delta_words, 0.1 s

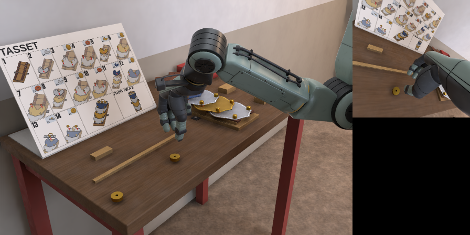R -9 406 773, 0 100 1, -40 -1 92, 33, tips 20 30 149, 31 83 150, 8 82 150, -13 48 80. Base. Camera 1277, 0 43 90, 100 1 0

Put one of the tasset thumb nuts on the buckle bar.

R right 4 down 6 near 22 ccw 3t500500500i500500500m500500500r500500500 B500500500
